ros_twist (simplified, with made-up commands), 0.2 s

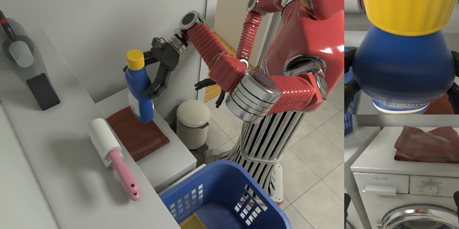R 329 -59 980, 61 76 -23, 78 -63 1, 126, tips 18 -74 147, 18 74 147, -18 74 147, -18 -74 147. L 539 331 1471, 61 61 -50, 70 -71 0, 96, tips 19 58 148, 18 -54 148, -18 -54 148, -18 59 149. Camera 324 933 2184, 11 -57 -81, -98 -18 -1

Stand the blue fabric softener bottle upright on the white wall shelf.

right_twist: {linear: {x: 0.000, y: 0.000, z: 0.000}, angular: {x: 0.00, y: 0.00, z: 0.00}}
right_gripper: {position: 0.126}
right_thumb: {thumb_x: 0.000, thumb_y: 0.000, thumb_z: 0.000}
right_index: {index_x: 0.000, index_y: 0.000, index_z: 0.000}
right_middle: {middle_x: 0.000, middle_y: 0.000, middle_z: 0.000}
right_ring: {ring_x: 0.000, ring_y: 0.000, ring_z: 0.000}
left_twist: {linear: {x: 0.074, y: 0.059, z: 0.217}, angular: {x: 0.00, y: 0.00, z: 0.00}}
left_gripper: {position: 0.081}
left_thumb: {thumb_x: 0.000, thumb_y: 0.000, thumb_z: 0.000}
left_index: {index_x: 0.000, index_y: 0.000, index_z: -0.005}
left_middle: {middle_x: 0.000, middle_y: 0.000, middle_z: -0.005}
left_ring: {ring_x: 0.000, ring_y: 0.000, ring_z: 0.000}
